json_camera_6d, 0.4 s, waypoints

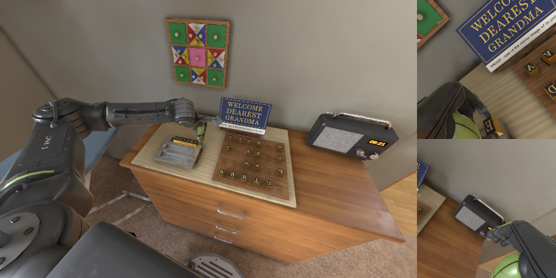R 446 4 253, 0 71 71, 40 -65 65, 96, tips 15 -12 123, 21 106 124, 4 106 125, -13 107 122, -28 104 102. L -30 -10 651, 0 71 71, -29 68 -67, 10, tips 15 -29 124, 16 -64 125, 7 -45 63, -10 -43 56, -22 -41 51. Base. Head 24 45. Camera 534, 0 -71 -71
{"right": {"position": [0.446, 0.004, 0.253], "rotation": [-0.917, -0.283, 0.282, 0.399, -0.647, 0.650], "gripper": 0.096, "thumb": [0.015, -0.012, 0.123], "index": [0.021, 0.106, 0.124], "middle": [0.004, 0.106, 0.125], "ring": [-0.013, 0.107, 0.122], "little": [-0.028, 0.104, 0.102]}, "left": {"position": [-0.030, -0.010, 0.651], "rotation": [0.958, 0.201, -0.205, -0.287, 0.680, -0.675], "gripper": 0.010, "thumb": [0.015, -0.029, 0.124], "index": [0.016, -0.064, 0.125], "middle": [0.007, -0.045, 0.063], "ring": [-0.010, -0.043, 0.056], "little": [-0.022, -0.041, 0.051]}, "base": [0.000, 0.000, 0.000], "head": [0.410, 0.785]}

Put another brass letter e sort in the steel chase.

{"right": {"position": [0.445, 0.004, 0.252], "rotation": [-0.917, -0.283, 0.282, 0.399, -0.648, 0.649], "gripper": 0.096, "thumb": [0.015, -0.012, 0.123], "index": [0.021, 0.106, 0.124], "middle": [0.004, 0.106, 0.125], "ring": [-0.013, 0.107, 0.122], "little": [-0.028, 0.104, 0.102]}, "left": {"position": [-0.120, -0.026, 0.666], "rotation": [0.960, 0.197, -0.198, -0.280, 0.676, -0.682], "gripper": 0.000, "thumb": [0.017, -0.045, 0.119], "index": [0.018, -0.049, 0.120], "middle": [0.007, -0.045, 0.062], "ring": [-0.010, -0.042, 0.056], "little": [-0.021, -0.041, 0.051]}, "base": [0.000, 0.000, 0.000], "head": [0.409, 0.784]}
